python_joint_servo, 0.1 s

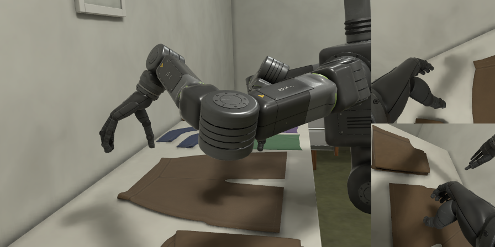R joints 83 -4 -79 118 54 -84 54, 261 183 942, 0 0 -100, 45 89 0, 53, tips 15 13 125, 21 80 125, 4 80 125, -12 81 122, -27 83 109. L joints 78 68 -57 111 56 -94 64, 498 388 992, 0 0 -100, -87 -49 0, 88, tips 15 5 124, 21 -98 126, 4 -99 125, -12 -99 122, -28 -99 105. Torso joints 244. Base. Camera -77 1072 1227, 50 -84 -21, -86 -50 -7
right.servo_j([1.446, -0.061, -1.381, 2.058, 0.950, -1.462, 0.935])
right.gripper.move(0.053)
right.move_thumb(0.015, 0.013, 0.125)
right.move_index(0.021, 0.080, 0.125)
right.move_middle(0.004, 0.080, 0.125)
right.move_ring(-0.012, 0.081, 0.122)
right.move_little(-0.027, 0.083, 0.109)
left.servo_j([1.368, 1.190, -0.997, 1.936, 0.977, -1.634, 1.109])
left.gripper.move(0.088)
left.move_thumb(0.015, 0.005, 0.124)
left.move_index(0.021, -0.098, 0.126)
left.move_middle(0.004, -0.099, 0.125)
left.move_ring(-0.012, -0.099, 0.122)
left.move_little(-0.028, -0.099, 0.105)
torso.move(0.244)
base.move(0.000, 0.000, 0.000)

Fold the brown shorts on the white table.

right.servo_j([1.474, -0.086, -1.411, 2.031, 0.967, -1.414, 0.931])
right.gripper.move(0.042)
right.move_thumb(0.016, 0.026, 0.123)
right.move_index(0.021, 0.074, 0.124)
right.move_middle(0.004, 0.077, 0.124)
right.move_ring(-0.012, 0.080, 0.122)
right.move_little(-0.027, 0.082, 0.109)
left.servo_j([1.362, 1.159, -1.003, 1.909, 0.990, -1.570, 1.020])
left.gripper.move(0.068)
left.move_thumb(0.015, -0.007, 0.124)
left.move_index(0.021, -0.087, 0.126)
left.move_middle(0.004, -0.087, 0.125)
left.move_ring(-0.012, -0.087, 0.122)
left.move_little(-0.028, -0.096, 0.106)
